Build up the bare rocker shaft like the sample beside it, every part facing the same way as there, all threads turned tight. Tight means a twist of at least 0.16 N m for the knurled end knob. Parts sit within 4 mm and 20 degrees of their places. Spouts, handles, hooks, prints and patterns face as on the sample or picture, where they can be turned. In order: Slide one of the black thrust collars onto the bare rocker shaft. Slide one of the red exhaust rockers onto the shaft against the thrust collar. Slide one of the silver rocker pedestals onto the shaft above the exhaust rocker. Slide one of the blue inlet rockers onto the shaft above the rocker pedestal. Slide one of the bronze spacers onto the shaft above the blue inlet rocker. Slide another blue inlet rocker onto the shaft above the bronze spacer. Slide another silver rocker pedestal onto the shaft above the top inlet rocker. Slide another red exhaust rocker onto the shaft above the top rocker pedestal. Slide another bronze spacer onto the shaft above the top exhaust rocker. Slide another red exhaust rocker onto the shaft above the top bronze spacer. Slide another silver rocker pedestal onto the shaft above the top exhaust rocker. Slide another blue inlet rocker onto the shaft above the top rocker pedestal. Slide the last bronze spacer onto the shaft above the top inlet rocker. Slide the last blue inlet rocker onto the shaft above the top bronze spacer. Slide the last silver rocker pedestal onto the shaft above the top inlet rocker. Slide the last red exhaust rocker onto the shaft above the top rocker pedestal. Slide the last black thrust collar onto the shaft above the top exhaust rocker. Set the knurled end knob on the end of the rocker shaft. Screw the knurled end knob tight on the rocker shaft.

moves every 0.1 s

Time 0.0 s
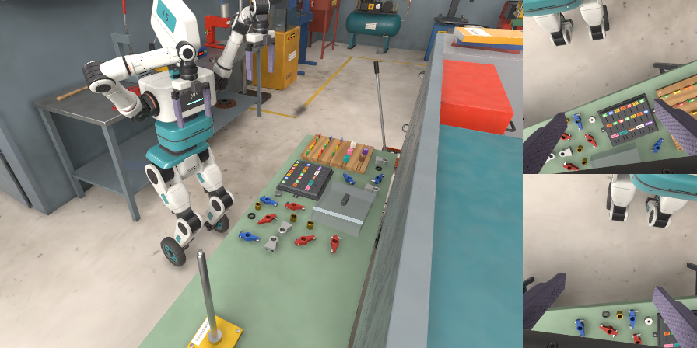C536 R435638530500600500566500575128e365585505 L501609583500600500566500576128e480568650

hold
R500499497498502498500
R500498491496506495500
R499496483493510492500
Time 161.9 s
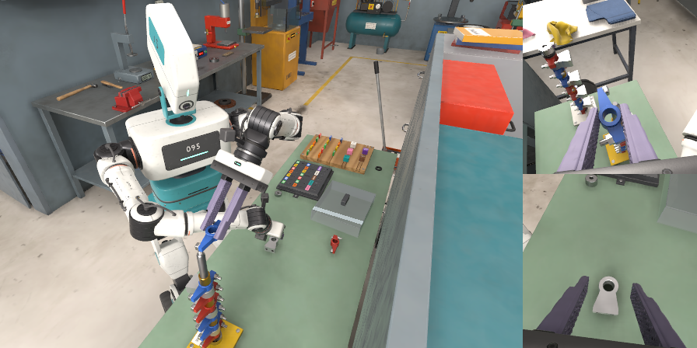C536 R510715449522581554592500462062e423645396 L469626362455572447424499564030e521611464

L475507482499508500500
L486509490499504500500
L495506496
L499502499500500500500
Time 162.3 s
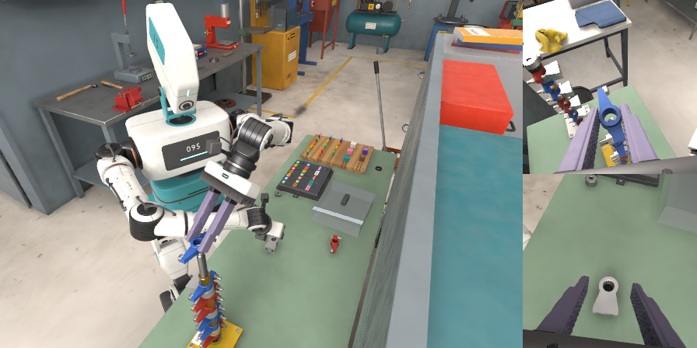C536 R510715449522581554592500462062e423645396 L464629358452572449427500569030e513612458

hold
hold
R502509505 L501505501
R504517510 L501513501
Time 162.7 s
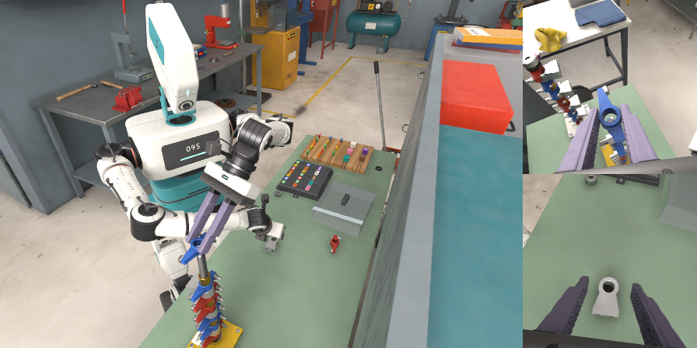C536 R511718450522581554592500462062e424646396 L464630358452572450427500569030e513613458

R504523511 L502517501
R504525509 L501518501
R502523506 L500522500
R501517502500500500460 L500527500
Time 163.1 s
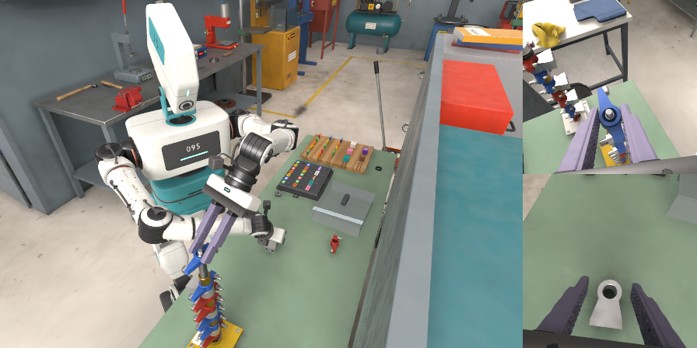C536 R512727453522581554592500462062e427652399 L464640358453572450427500569030e517618459

R500510500500500500460 L500530500
R500504500500500500460 L500529501
R500501500500500500460 L500522501
R500500500500500500465 L500513500500500500526
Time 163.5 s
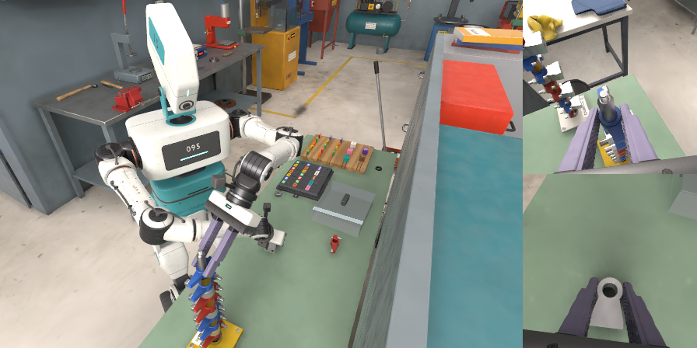C536 R512729453522581555592500462036e427654400 L464651359452572449427500568030e522624460

L500506500
hold
hold
hold
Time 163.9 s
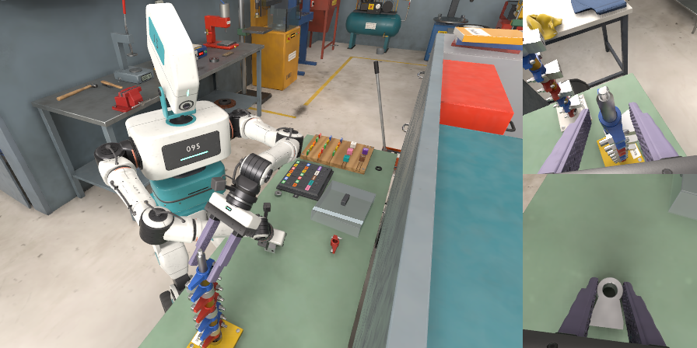C536 R512729453522581555592500462035e427654400 L464651359452572450427500569056e522625460

hold
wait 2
L505494506
L512487513
L523481518
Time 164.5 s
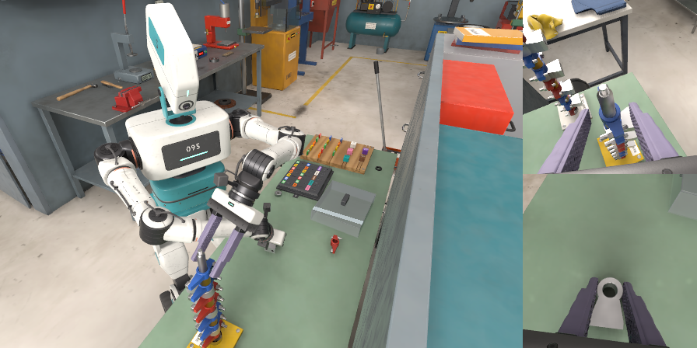C536 R512729453522581555592500462035e427654400 L466649361453572449427500568056e524624462

L531481519
L540490513501501499500
L547502506502501498500
L551511500503500499500
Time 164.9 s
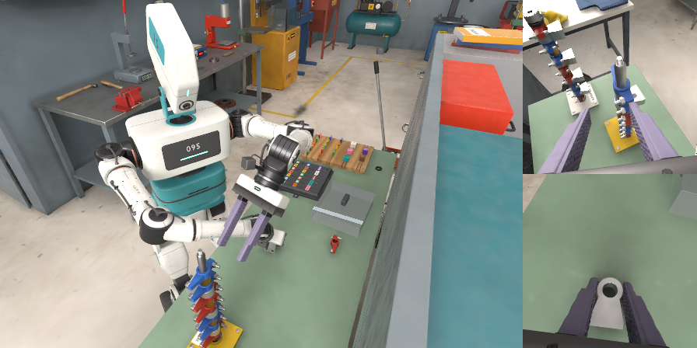C536 R512729453522581555592500462035e427654400 L483644367453573450428500569056e532623468

L552516496503500498500
L549516495
L543514496501500498500
L533510497501500498500
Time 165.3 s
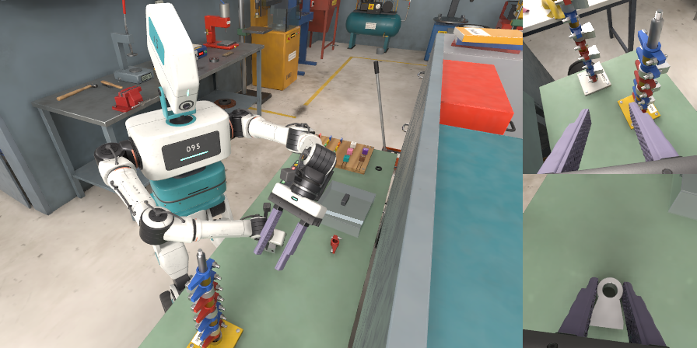C536 R512729453522581555592500462035e427654400 L505651365454575453428500569056e532625467

L521506498
L509503499501500499500
L503501500
hold
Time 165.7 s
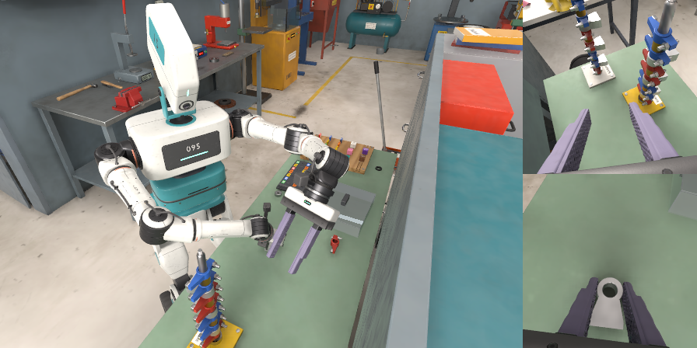C536 R512729453522581555592500462035e427654400 L510653364455577454428500569056e530625466

hold
R500489499500501500500 L505505506500498500500
R499477498500502500500 L511511515500497500500
R497465492499504500500 L518518525500496500500
